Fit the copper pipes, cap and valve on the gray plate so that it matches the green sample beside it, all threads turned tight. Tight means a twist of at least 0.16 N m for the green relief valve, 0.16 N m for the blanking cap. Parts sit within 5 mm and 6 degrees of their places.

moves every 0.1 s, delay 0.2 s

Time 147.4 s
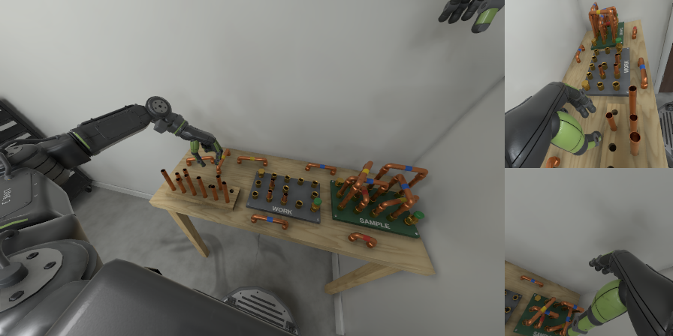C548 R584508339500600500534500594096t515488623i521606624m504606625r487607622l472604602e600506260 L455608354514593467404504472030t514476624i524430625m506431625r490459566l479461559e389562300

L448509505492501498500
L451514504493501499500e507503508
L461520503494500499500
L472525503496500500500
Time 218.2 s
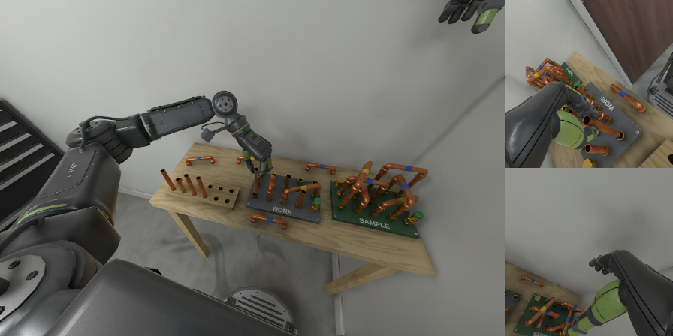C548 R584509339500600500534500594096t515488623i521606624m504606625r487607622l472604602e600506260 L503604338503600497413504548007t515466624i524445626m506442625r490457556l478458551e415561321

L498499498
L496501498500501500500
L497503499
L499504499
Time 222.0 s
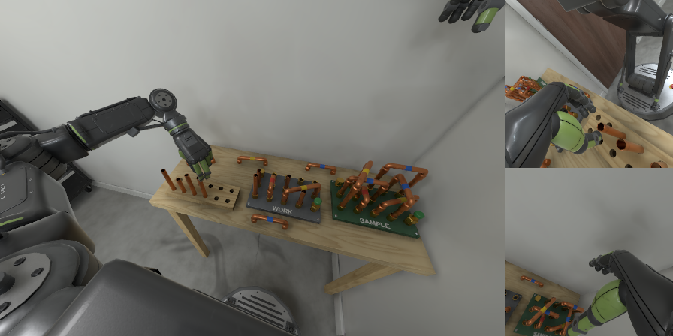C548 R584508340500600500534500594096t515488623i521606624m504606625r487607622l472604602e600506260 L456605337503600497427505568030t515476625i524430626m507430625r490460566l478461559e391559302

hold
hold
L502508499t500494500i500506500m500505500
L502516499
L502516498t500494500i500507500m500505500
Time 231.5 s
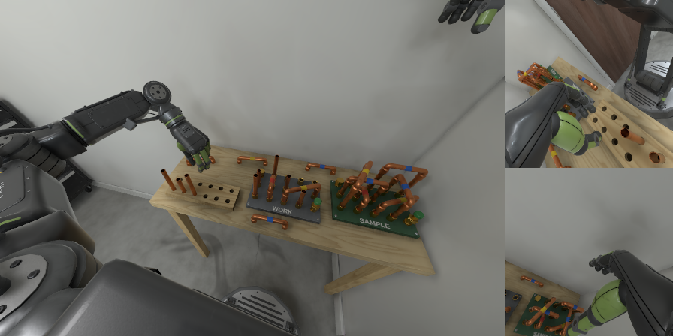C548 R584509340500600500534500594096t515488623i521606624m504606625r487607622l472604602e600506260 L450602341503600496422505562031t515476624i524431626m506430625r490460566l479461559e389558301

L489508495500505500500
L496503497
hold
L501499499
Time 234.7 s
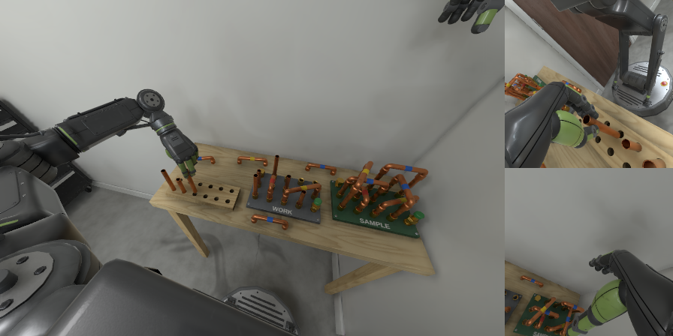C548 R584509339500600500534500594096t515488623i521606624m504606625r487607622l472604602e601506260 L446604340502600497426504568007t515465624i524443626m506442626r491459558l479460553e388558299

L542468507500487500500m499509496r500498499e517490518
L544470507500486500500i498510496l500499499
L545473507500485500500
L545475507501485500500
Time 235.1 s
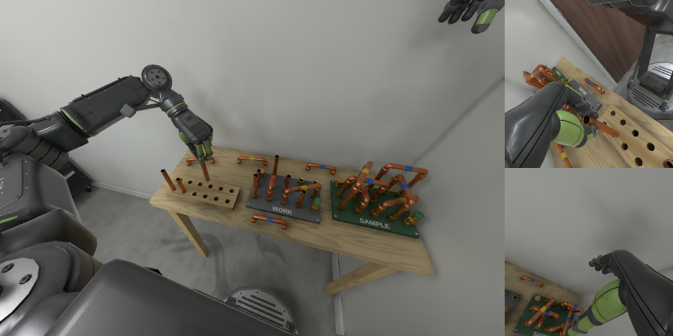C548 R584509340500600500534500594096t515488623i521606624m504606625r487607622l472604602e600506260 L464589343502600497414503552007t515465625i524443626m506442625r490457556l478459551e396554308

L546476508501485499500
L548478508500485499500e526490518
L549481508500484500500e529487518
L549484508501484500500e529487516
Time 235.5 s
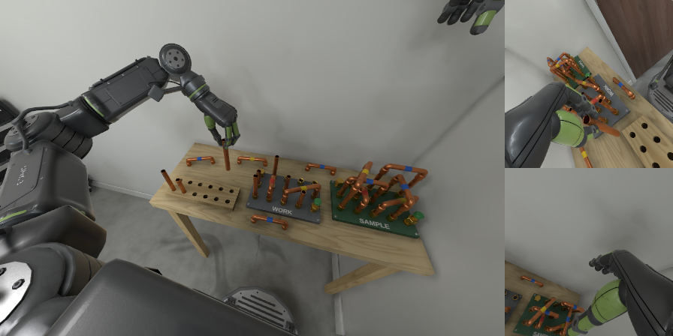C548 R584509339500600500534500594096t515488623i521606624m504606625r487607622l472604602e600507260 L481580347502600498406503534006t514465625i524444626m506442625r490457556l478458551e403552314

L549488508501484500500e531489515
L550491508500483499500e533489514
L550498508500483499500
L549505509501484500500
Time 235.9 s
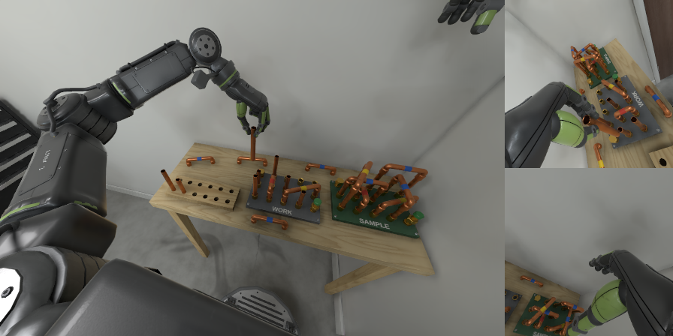C548 R584509339500600500534500594096t515488623i521606624m504606625r487607622l472604602e600506260 L503573351502600499401502510006t514465625i524444626m506442625r490457556l478458551e416546321

L547515509501485500500
L542525508501486500500
L532536506501489500500e525510506
L522544504501492499500e516515504
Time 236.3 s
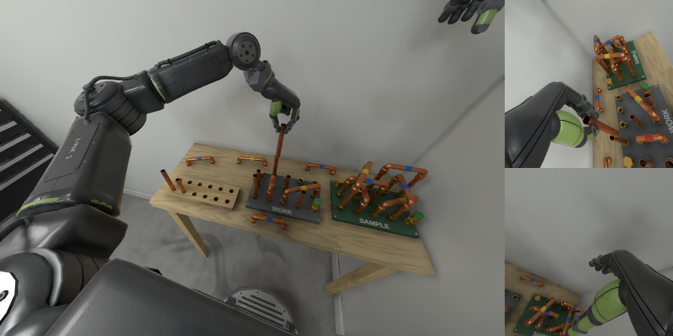C548 R584509339500600500534500594096t515488623i521606624m504606625r487607622l472604602e600506260 L524575356502600499401502486006t514465625i524444626m506442625r490457556l478458551e431543326

L512546502500495499500e510520503
L504543500500498500500e506520502
L500532500
L499522499t503482493
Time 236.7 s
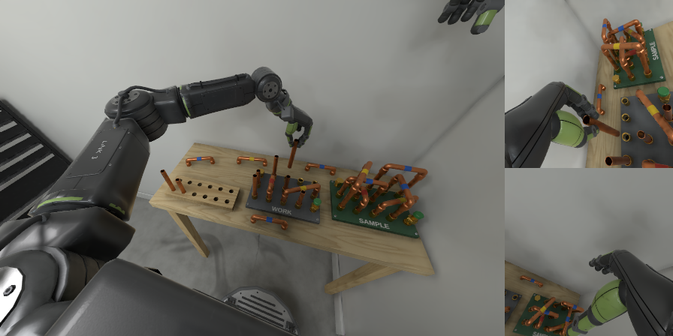C548 R584509339500600500534500594096t515488623i521606624m504606625r487607622l472604602e600506260 L536595358503600500404502473006t514465625i524444626m506442625r490457556l478458551e439551328

L499510499
L499502499
hold
hold
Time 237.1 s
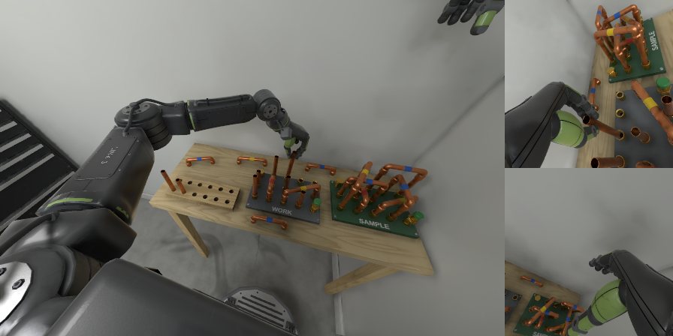C548 R584509339500600500534500594096t515488623i521606624m504606625r487607622l472604602e600507260 L536604358503600500404502473006t515465624i524444626m506442625r490457556l478458551e439555328

hold
hold
L498499499
hold
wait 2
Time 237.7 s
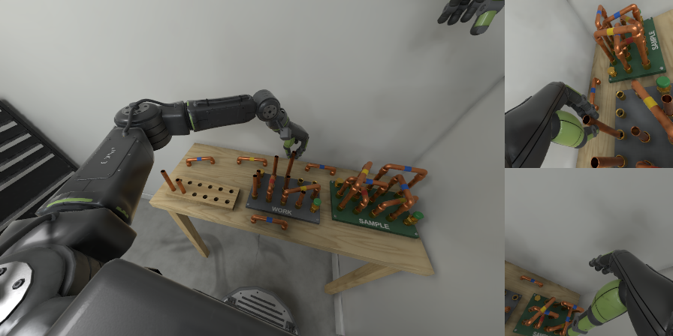C548 R584509339500600500534500594096t515488623i521606624m504606625r487607622l472604602e600507260 L535604358503600500404502473006t515465624i524444626m506442625r490457556l478458551e439555328

L499499498500499499500
L499500497
L498502497
L499504498500500499500
L500504499
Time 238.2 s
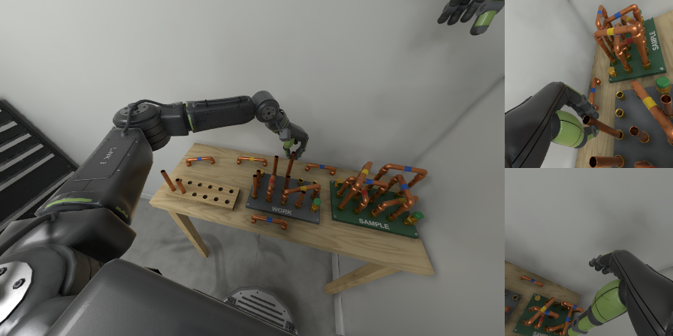C548 R584509339500600500534500594096t515488623i521606624m504606625r487607622l472604602e600507260 L535605358503600500404503472006t515465624i524444626m506442625r490457556l478458551e438555328

L500504499
L499504499
L499504498
L499504498
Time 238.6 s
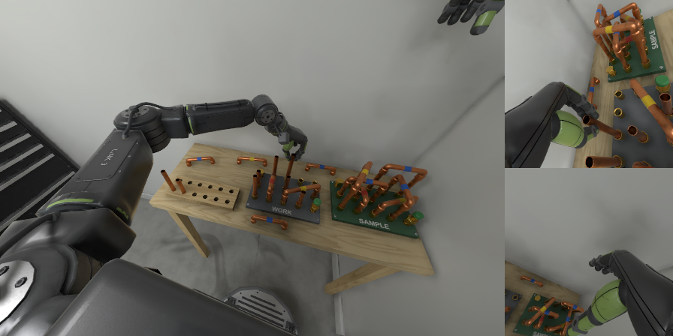C548 R584509339500600500534500594096t515488623i521606624m504606625r487607622l472604602e600507260 L535607358504600500404504472006t515465624i525444626m506442625r490457556l478458551e438556328

L500505499
L500505499
L500504499
L499504499
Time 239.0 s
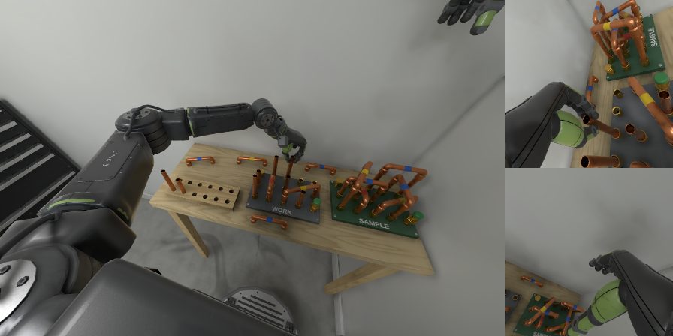C548 R584509339500600500534500594096t515488623i521606624m504606625r487607622l472604602e600507260 L535609358504600500404504472006t515465624i525444626m506442625r490457556l478458551e438558328

L499504499
L499503499
hold
hold
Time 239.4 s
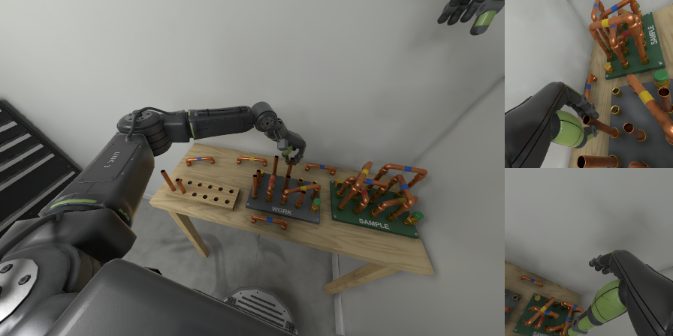C548 R584509339500600500534500594096t515488623i521606624m504606625r487607622l472604602e600507260 L535612358504600500404504472006t515465624i525444626m506442625r490457556l478458551e438559328

Lt503487496i498508497m500506497
Lt501495499i499503499m500502499
Lt500501500i500499500m500499500
L500497499t500503500i500497500m500497500
L499488498t500505500i500495500m500495500
L497478498t500511499i500485499m500488499r500502504l500502504
L491475498500502500500t500508500i499489500m500491500r500501504l500501503
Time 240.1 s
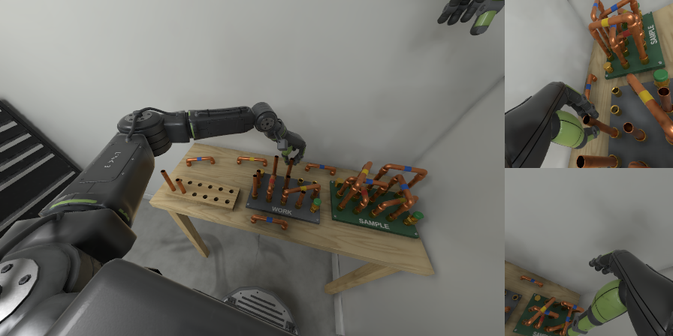C548 R584509339500600500534500594096t515488623i521606624m504606625r487607622l472604602e600507260 L535612358504600500404504472011t515467625i525442626m506440625r490457556l478458551e438559328

L484477496500505500500m500495500r500502507l501502505e488488499
L470484494500509500500t500501500i499500500r500501504l501500503
L457490493500512500500r500500503l500500503
L450495492500514500500r500500502l500500502
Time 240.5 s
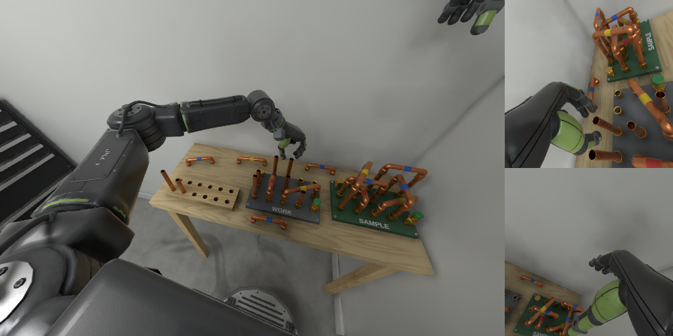C548 R584509339500600500534500594096t515488623i521606624m504606625r487607622l472604602e600506260 L530601357504600500403504478031t515476625i524430626m506430625r490459562l478460556e430553327

L448499492500515501500r500500502
L449502492500515501500r500500502l500500501
L450503492500515500500r500500502l501500501e468503484
L450504492499515500500r500501501e470502483
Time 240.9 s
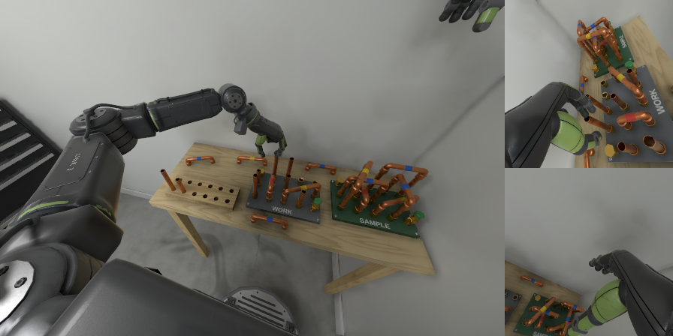C548 R584508339500600500534500594096t515488623i521606624m504606625r487607622l472604602e600506260 L512599354504600500400504495030t515476624i524431625m506430625r490459564l478460558e418556322

L449504491499515501500
L450506491500515501500l500501501
L450506492500515501500
L450507492500514501500
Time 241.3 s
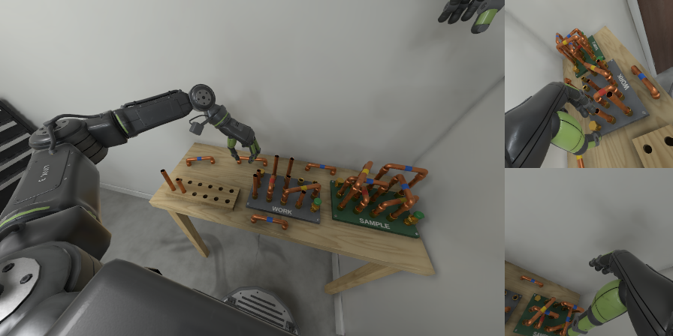C548 R584509339500600500534500594096t515488623i521606624m504606625r487607622l472604602e600506260 L489601350504600498402504518030t515476624i523431625m506430625r490460566l479460559e404557314

L450507492500514500500
L451508492500515500500
L451509492500515501500
L452510492500514501500e488497487
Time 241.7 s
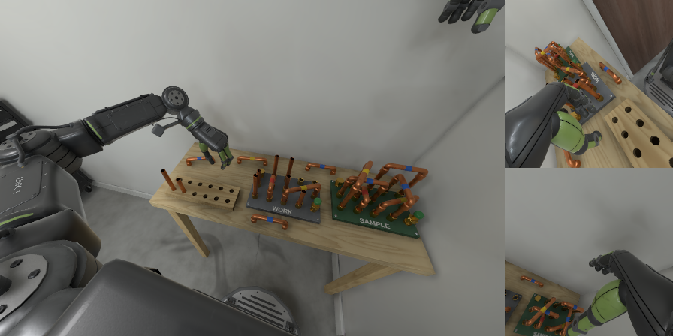C548 R584509339500600500534500594096t515488623i521606624m504606625r487607622l472604602e600506260 L465605347504600498409504542030t515476624i523431625m506430625r490460566l479461560e392559304

L453510492500514501500
L457511493500513501500
L462512493500512501500
L473511495500508501500
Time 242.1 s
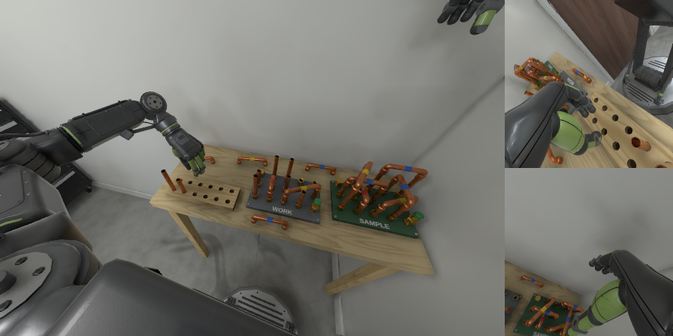C548 R584509340500600500534500594096t515488623i521606624m504606625r487607622l472604602e601507260 L443610344503600498420504560030t515476624i523431625m506430625r490460566l479461560e387559298

L484510496500505501500
L493506497
hold
L501498499500500500500
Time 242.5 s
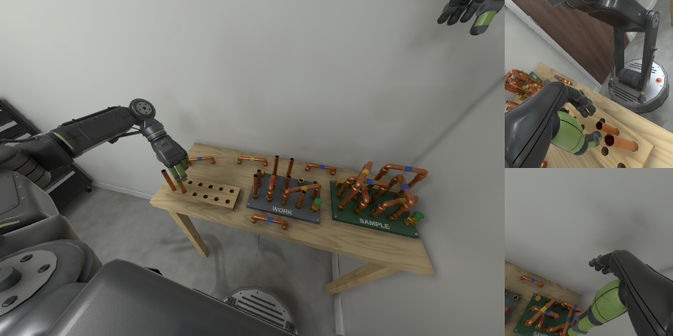C548 R585509340500600500534500594096t515488623i521606624m504606625r487607622l472604602e601507260 L433615342503600497427504569030t515476624i523431625m506430625r490460566l479461560e386559296

L501498499
L501500499t500495500i500505500m500505500
L502508499
L502516499i500505500m500505500
L502516499t500496500i500505500m500505500
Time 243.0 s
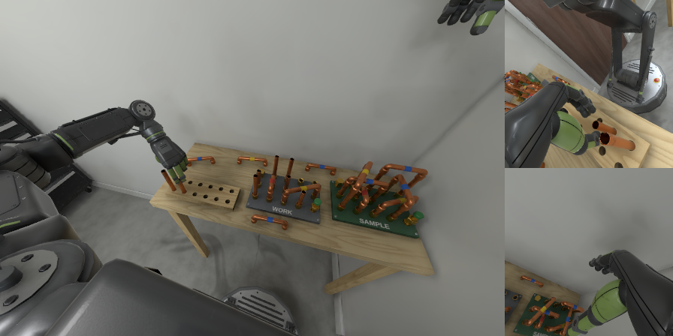C548 R585509340500600500534500594096t515488623i521606624m504606625r487607622l472604602e601507260 L433615342503600497428504569028t515475624i523432625m506431625r490460566l479461560e386559296

L501511499t500496500i500505500m500505500
L501505499t500496500i500506500m500505500
L501500498500501500500t500496500i500506500m500505500
Lt500496500i500506500m500505500
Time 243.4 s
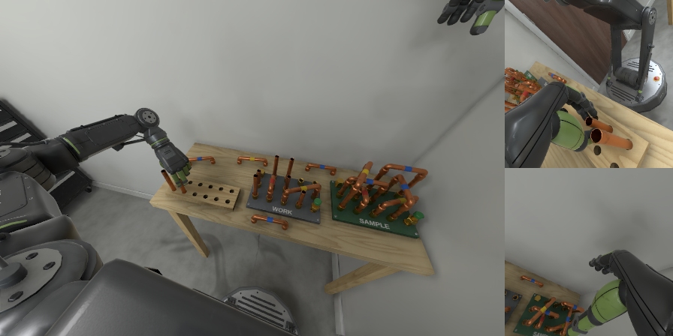C548 R584509340500600500534500594096t515488623i521606624m504606625r487607622l472604602e601507260 L433622342503600497427504569014t515469624i524440626m506439625r490460566l479461560e387561297

Lt500501500i500501499m500505500
L501499499t500498499i500503499m500501499
Lt501490497i499505498m500502498r500499499l500499499
Lt502483495i498508498m499504497r500500497l501500497
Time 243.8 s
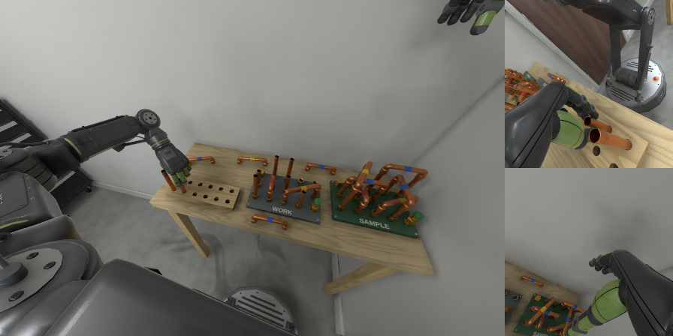C548 R584509340500600500534500594096t515488623i521606624m504606625r487607622l472604602e601507260 L433622342503600497428504569010t515469625i524443626m506444626r490460566l479461560e387561297

Lt502483495i498508497m499506497l501500497
Lr500500497l501499497
Li498509496m500507497r500500497l501500497
Li498509497r500500497l500500498
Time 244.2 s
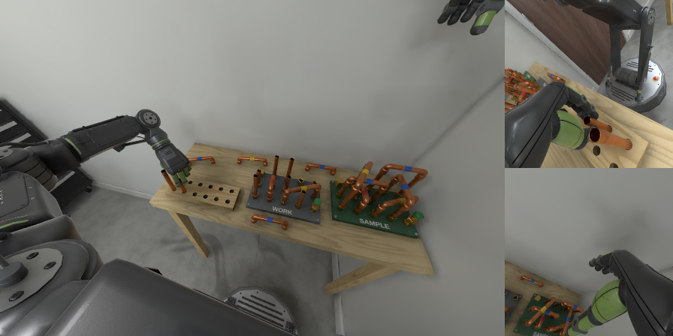C548 R585509340500600500534500594096t515488623i521606624m504606625r487607622l472604602e601507260 L433623342503600497428504569007t515466624i524444626m506443625r490460564l479461557e387561297

Lr500500497l500500498
Lt502484495r500500497l500500498
Ll500499498
Li498509496r500499498l500499498
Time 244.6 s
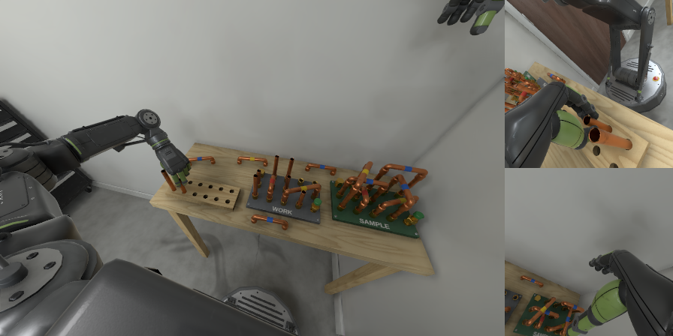C548 R584509340500600500534500594096t515488623i521606624m504606625r487607622l472604602e601507260 L433623342503600497428504569007t515466624i524444626m506444625r490460560l479461554e387561297

L502498499t502483494i498510496m500508496
hold
Lr499499499l500499499
hold
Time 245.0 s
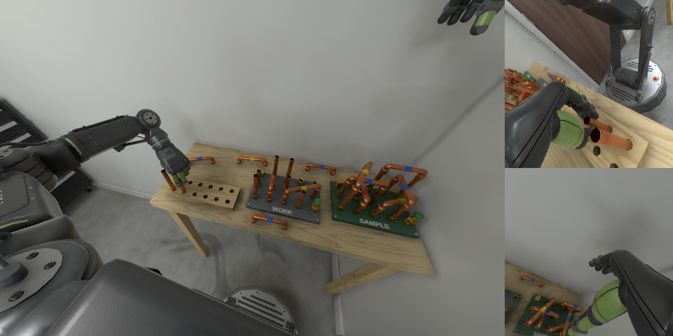C548 R584509340500600500534500594096t515488623i521606624m504606625r487607622l472604602e601507260 L434622342503600497428504569007t515466624i524444626m507443625r491459557l479460552e387561297

hold
L500486498r500498499
L502473498500499500500
L511465500500496500500
L521463501500493500500
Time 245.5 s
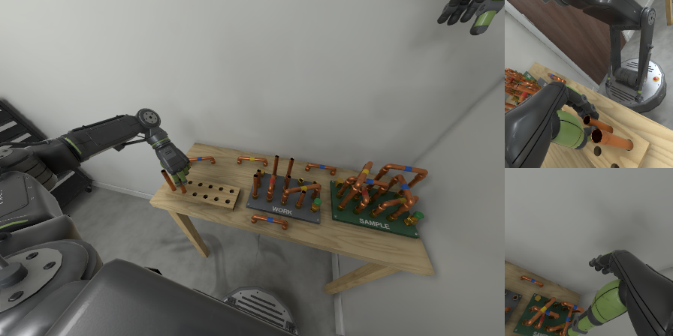C548 R584509340500600500534500594096t515488623i521606624m504606625r487607622l472604602e601507260 L433620342502600496428504569007t515466624i525444625m507443625r490458556l478459551e387561297

L532465502500490500500e505491508
L540468503500487500500
L544471504500486500500
L546474503500485500500
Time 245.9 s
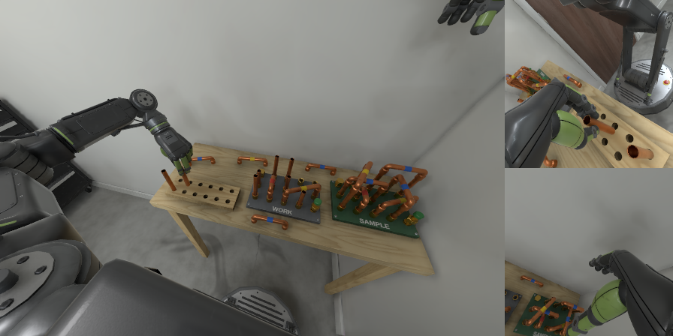C548 R585509340500600500534500594096t515488623i521606624m504606625r487607622l472604602e601507260 L442605343503600497421504562007t515466624i525444625m507443625r490457556l478459551e387558298

L547476503500485499500
L548478504500485499500
L548480504501484500500t503483494
L549481504501484500500e519492518
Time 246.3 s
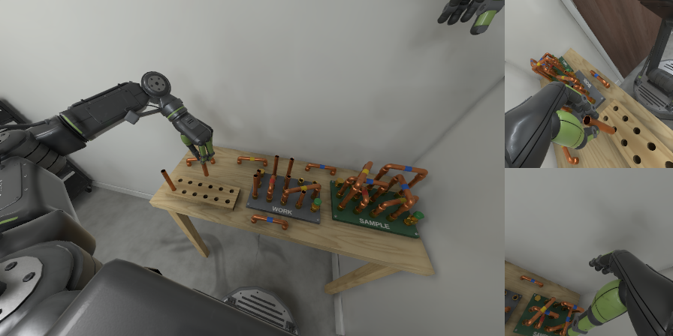C548 R584509340500600500534500594096t515488623i521606624m504606625r487607622l472604602e601507260 L462594345503600497410504543007t515466624i525444625m507443625r490457556l478459551e392556304

L550482504500484499500e521492518
L550484504500483499500e525492519
L550486504500483500500e526491518
L551488504500484500500e529490518
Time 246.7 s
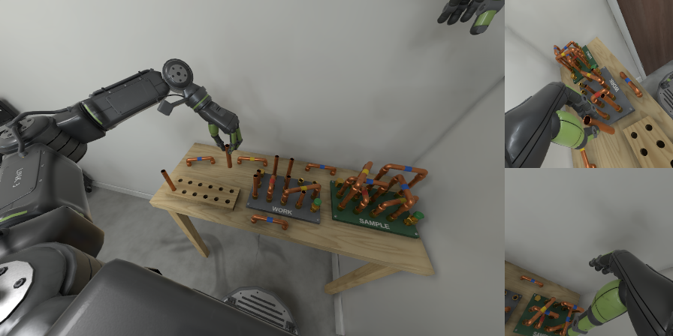C548 R584509339500600500534500594096t515488623i521606624m504606625r487607622l472604602e600507260 L486585348503600498402504517007t515466624i525444626m507444625r490457556l478459551e403552314

L551490504501483500500
L551492504501483500500
L551494505500483499500
L552498505500483499500
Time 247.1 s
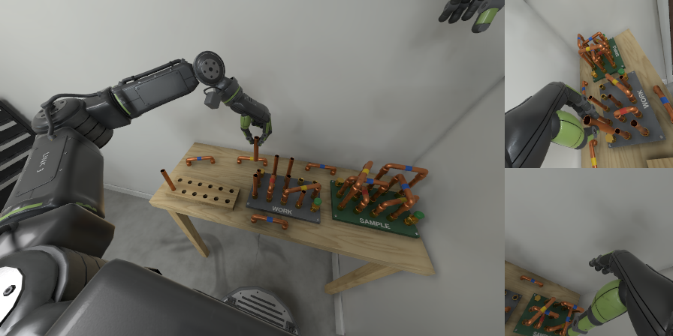C548 R584509339500600500534500594096t515488623i521606624m504606625r487607622l472604602e600506260 L505581351503600499400503495007t515466624i525444626m507444625r490457556l478459551e413548320

L552502505501483500500e545488512
L550507505501483500500e544490509
L547516505501484500500e545498507
L542525504500485500500e543505505
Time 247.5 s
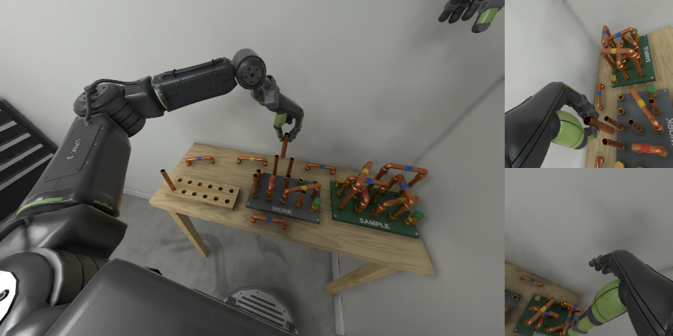C548 R584509339500600500534500594096t515488623i521606624m504606625r487607622l472604602e600506260 L528581353503600500405503470007t515466624i525444626m507444625r490457556l478459551e431543326

L531535503500489500500e533511503
L519543502501493500500
L508546501501496499500
L501542500
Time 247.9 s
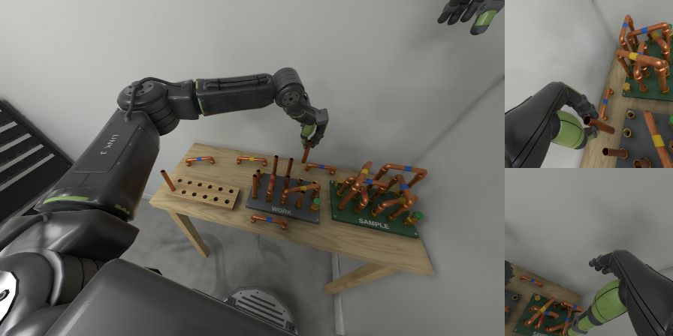C548 R584509339500600500534500594096t515488623i521606624m504606625r487607622l472604602e600507260 L546591355502600501413503451007t515466624i525444626m507444625r490457556l478459551e448544329

L497533500
L498521500500500500500
L499510500
hold
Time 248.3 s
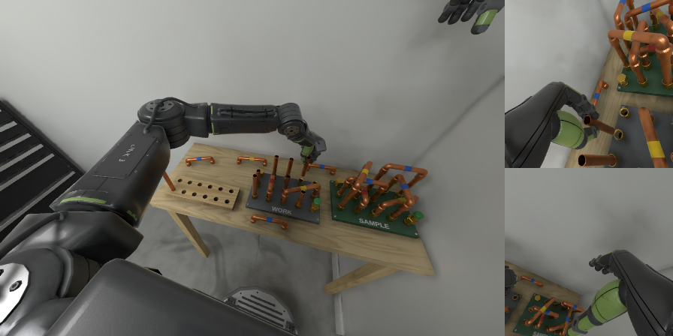C548 R584509339500600500534500594096t515488623i521606624m504606625r487607622l472604602e600506260 L549609356503600501414504448007t515466624i525444626m507444625r490457556l478459551e451554329

hold
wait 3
L498499499
L497499499
hold
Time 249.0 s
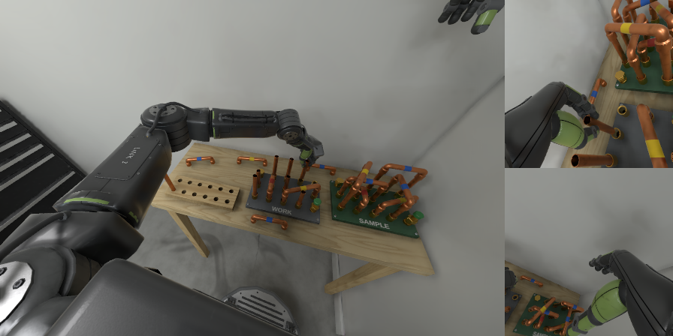C548 R584509339500600500534500594096t515488623i521606624m504606625r487607622l472604602e600506260 L549612356503600501414503448007t515466624i525444626m507444625r490457556l478459551e451555329

hold
hold
L499499498
L499500496
L499502495500500501500
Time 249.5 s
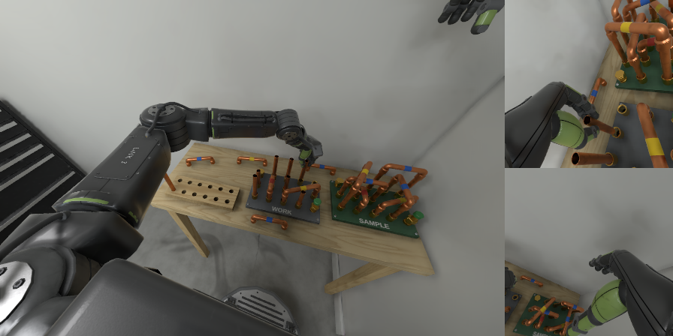C548 R584509339500600500534500594096t515488623i521606624m504606625r487607622l472604602e600506260 L548612356503600501414503448007t515466624i525444626m507444625r490457556l478459551e451556329

L499503496
L499504498t504483494e502498500
L499504499e502500500
L499504499
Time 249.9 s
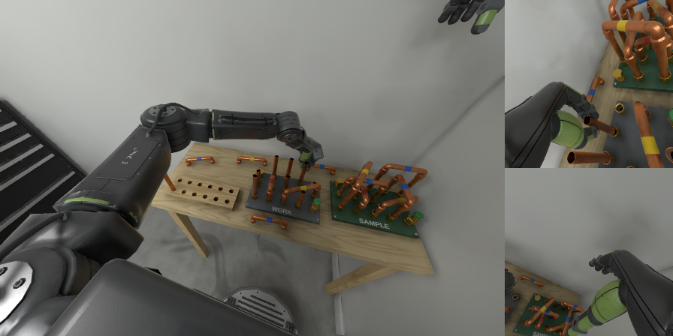C548 R584509339500600500534500594096t515488623i521606624m504606625r487607622l472604602e600506260 L548614355502600501414502448007t515466624i525444626m507444625r490457556l478459551e451556329

L499505498
L499504499
L499504499
L499504499
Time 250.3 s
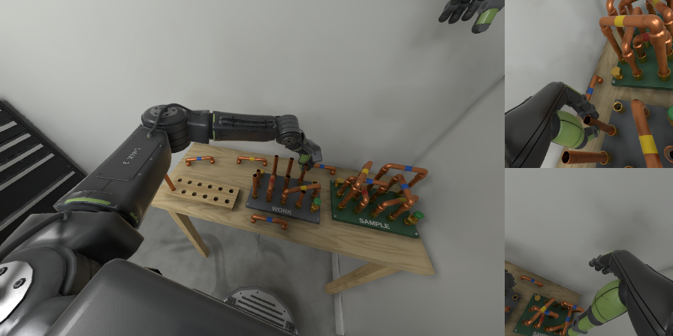C548 R584509339500600500534500594096t515488623i521606624m504606625r487607622l472604602e600506260 L548616354502600501414502448007t516466624i525444626m507444625r490457556l478459551e451556329

L499504499
L499504499
L499505499
L499504499
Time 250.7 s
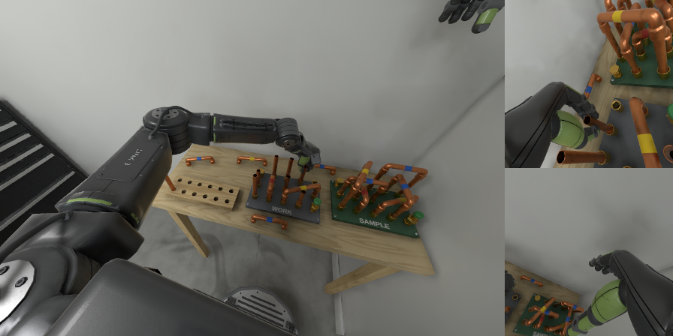C548 R584509339500600500534500594096t515488623i521606624m504606625r487607622l472604602e600506260 L548618355502600501414502448007t516466624i525444626m507444625r490457556l478459551e451557329

L499502499
Lt502483494m499507497
hold
hold
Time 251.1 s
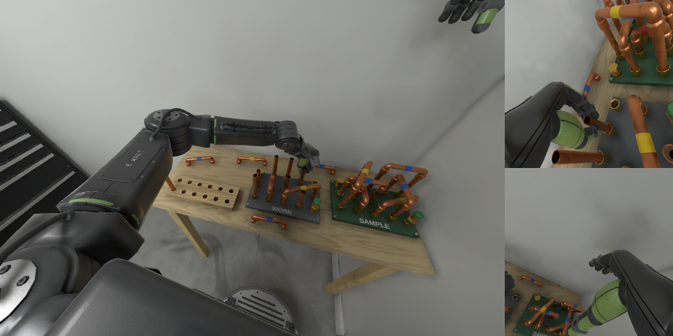C548 R584509339500600500534500594096t515488623i521606624m504606625r487607622l472604602e600506260 L548620355502600501414502448007t516466624i525444626m507444625r490457556l478459551e451559329

Lt501490497i498506498m500504498
Lt500499500i500501500m500501500
Lt500502500i500498500m500498500
L499497499t500504500i500496500m500496500
L499487499t500508500i501489500m500490500r500501502l500501501
L498473499t500510500i499487499m500488500r500502504l500501503
L495463499t500505500i499491499m500492500r500501503e496480502
L491459501500498500500t499501500i499497500r500501506l501501506e492477500
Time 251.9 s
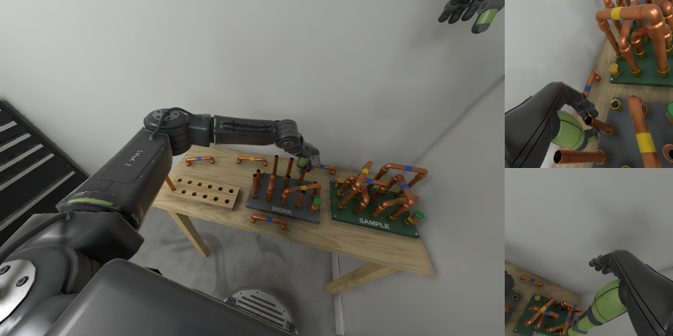C548 R584509339500600500534500594096t515488623i521606624m504606625r487607622l472604602e600506260 L548618355502600501414502448017t516471625i525439626m507439625r490457556l478459551e451558329

L478465505500493500500l500500504e482480499
L464475509500489500500r500500504l500500503
L454486512500487500500r500500502l500500502
L449494514500485500500r500500502
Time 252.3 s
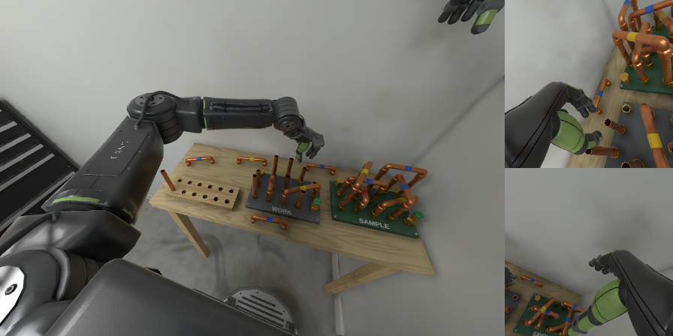C548 R584509339500600500534500594096t515488623i521606624m504606625r487607622l472604602e600506260 L543602356502600502417503444030t515476625i524430626m507431625r490459563l478460557e446548329

L448501515499484501500
L449505515499485501500r500501501e465499491
L449508514499485500500l501501501
L449509514500484500500
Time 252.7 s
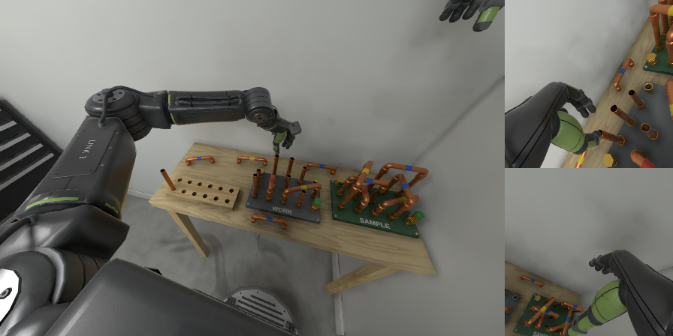C548 R584508339500600500534500594096t515488623i521606624m504606625r487607622l472604602e600506260 L522599362501600502431502427030t515476625i524430626m507431625r490459565l478460559e429547326

L450512513500484501500
L450512514500485501500
L450513514499485501500e474504486
L451514514499485500500e476504486
